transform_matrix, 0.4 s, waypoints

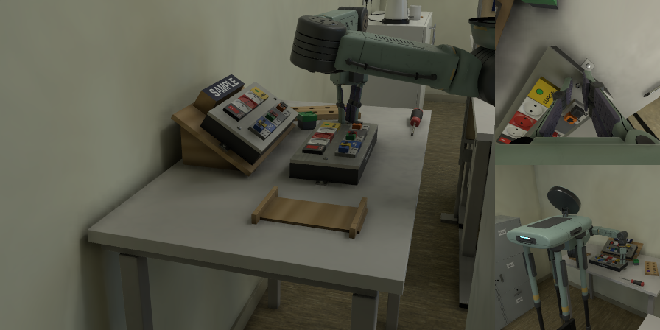R 518 -286 63, 0 0 -100, -85 -52 0, 17. Base. Camera 495 1167 464, 18 -92 -35, -98 -19 -1
matrix: 0.522 -0.853 0.000 0.518 -0.853 -0.522 0.000 -0.286 0.000 0.000 -1.000 0.063; gripper: 0.017
base: 0.000 0.000 0.000

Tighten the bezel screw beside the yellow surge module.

matrix: 0.999 -0.050 -0.001 0.521 -0.050 -0.999 0.000 -0.280 -0.001 0.000 -1.000 0.064
